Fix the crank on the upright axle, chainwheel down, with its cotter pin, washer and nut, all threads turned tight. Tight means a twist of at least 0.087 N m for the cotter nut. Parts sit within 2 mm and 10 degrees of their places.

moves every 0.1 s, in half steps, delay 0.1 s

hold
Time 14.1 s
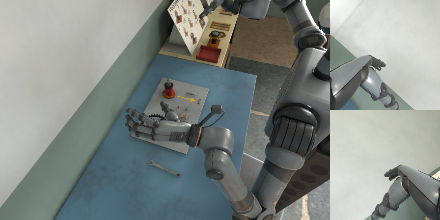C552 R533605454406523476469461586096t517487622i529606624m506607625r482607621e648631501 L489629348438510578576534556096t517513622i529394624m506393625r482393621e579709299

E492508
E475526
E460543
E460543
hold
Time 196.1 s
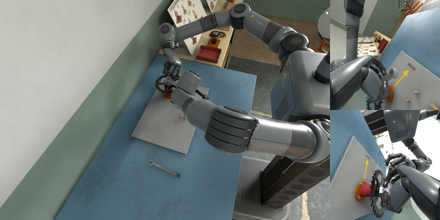C552 R505690443463578449563481425002t515532607i525555609m506545563r486543556e589640490 L523691424472594520459508409004t517469607i525441609m506455563r486457556e537608316

Rt500499500i500501500
R499504496501500502500t500498500i500502500
Rt500498500
R499500498504500505500
R501500498515500519500i500502501
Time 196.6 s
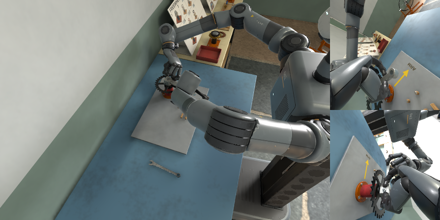C552 R505690443462578450563482425005t515530607i525556609m506545563r486543556e589640490 L523691424472594520459508409004t517469607i525441609m506455563r486457556e537608316

R501500498527500532500t500501500
R503498497532500541500t500502500
R503498497530500540500i500502500
R501500498519500524500t500502500
Rt500503499i500500499
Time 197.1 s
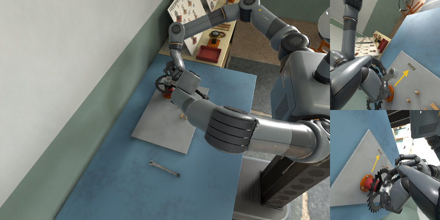C552 R505690443439572468563519424006t515529608i525559609m506545563r486543556e598634495 L523691424472594520459508409004t517469607i525441609m506455563r486457556e537608316

Ri500499500
Rt500503499
Rt502502499i500498500m500499511r500498511
R501500498501500502500i499495500
hold
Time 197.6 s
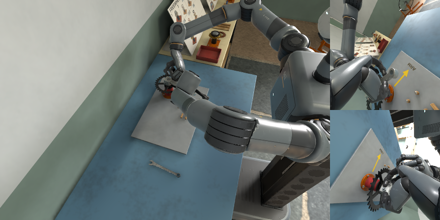C552 R505690443438572469562521425004t516530608i525557609m506544569r487541562e599633495 L523691424472594520459508409004t517469607i525441609m506455563r486457556e537608316

Rt502505498i500498498r500500502
R498502501499500498500t502513495i499493495m500500499r500500498
Rt503519491i499488491m500500497r500500497
R499502498496500495500r500500497
R498500501487500483500t504519490i499486490m500500497r500500497
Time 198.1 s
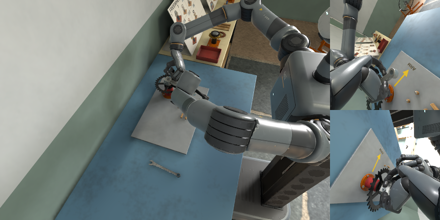C552 R505690443438572468562520425004t516530608i525556609m506544572r487541564e599633496 L523691424472594520459508409004t517469607i525441609m506455563r486457556e537608316

R498500501478498471500t504519490m500500497r500500497e467512486
R496500501473498464500m500500497r500500497
R496500499471498462500i499486491m500500497r500500497
R496502499470500460500t505518491m500500497r500500497
R496504499470500460500m500500497
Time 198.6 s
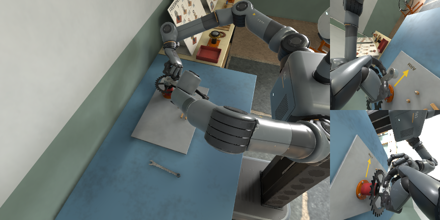C552 R505690443461578451564485424002t515532607i525555608m506544568r487541560e591638492 L523691424472594520459508409004t517469607i525441609m506455563r486457556e537608316

R496504499469498461500m500500497r500501498
R495506497471498462500
R497506497483500476500m500501498r500501499
R500506494493500491500t506515493r500501499
R500506494r500501499
